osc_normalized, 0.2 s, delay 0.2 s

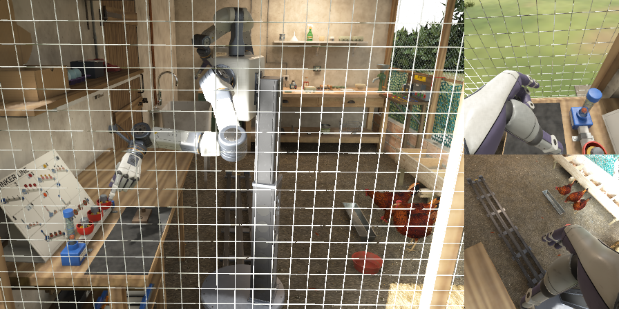R 299 -252 1349, 38 -8 -92, -61 -77 -18, 96, tips 15 -12 123, 21 106 124, 4 106 125, -13 107 122, -28 104 102. L 266 676 1080, 45 31 -84, 57 -82 0, 71, tips 15 12 123, 15 -106 124, 6 -44 74, -10 -40 66, -22 -39 60. Base. Camera -456 1618 1571, 29 -91 -31, -95 -31 1

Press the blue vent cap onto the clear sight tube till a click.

[0.000, 0.000, 0.000, 0.000, 0.000, 0.000, -1.00, 0.000, 0.000, 0.000, 0.000, 0.000, 0.000, 0.000, 0.000, 0.000, 0.000, 0.000, 0.000, 0.000, 0.000, 0.000, 0.000, 0.000, 0.000, 0.000, 0.000, 0.000, -0.48, 0.000, 0.000, 0.000, 0.000, 0.000, 0.000, 0.000, 0.000, 0.000, 0.000, 0.000, 0.000, 0.000, 0.000, 0.000, 0.000, 0.000, 0.000]
